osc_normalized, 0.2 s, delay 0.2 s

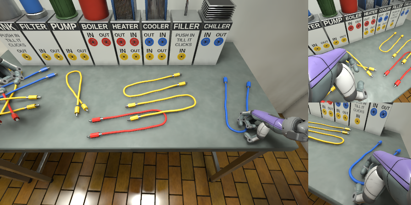R 392 -323 10, -3 37 -93, 100 9 0, 16, tips 17 25 106, 17 69 108, 6 43 74, -10 40 66. L 426 398 197, -26 -42 -87, -96 18 20, 15, tips 17 -26 106, 17 -68 108, 6 -43 75, -10 -40 66. Base. Head 0 52. Camera 143 0 501, 61 0 -79, 0 -100 0

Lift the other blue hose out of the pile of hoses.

[0.008, -0.013, 0.182, -0.001, 0.083, 0.000, 0.67, 0.000, 0.000, 0.000, 0.000, 0.000, 0.000, 0.000, 0.000, 0.000, 0.000, 0.000, 0.000, 0.000, 0.000, 0.000, 0.000, 0.000, 0.000, 0.68, 0.000, 0.000, 0.000, 0.000, 0.000, 0.000, 0.000, 0.000, 0.000, 0.000, 0.000, 0.000, 0.000, 0.000, 0.000, 0.000, 0.000]
